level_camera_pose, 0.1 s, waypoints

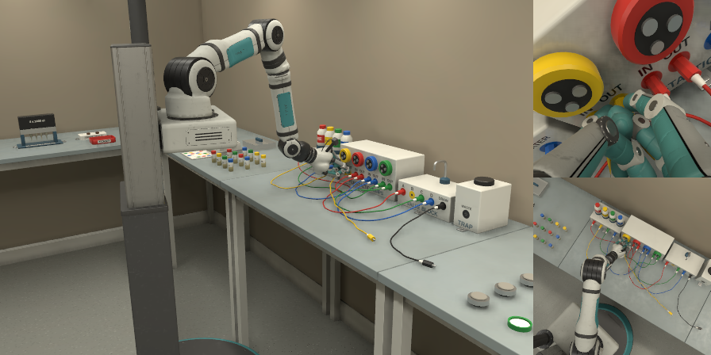R 281 519 1908, 84 46 30, -40 88 -25, 18, tips 0 30 93, 12 -1 148, -2 -7 133, 7 -11 111, -13 -4 148. Base. Camera 578, -1 27 96, 100 3 0
R570630727584546530460588475018t500500500i500500500m500500500r500500500l500500500 B500500500

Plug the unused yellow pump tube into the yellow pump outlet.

R571630728584546530460588475022t500498506i498496500m499499500r505494483l501500500
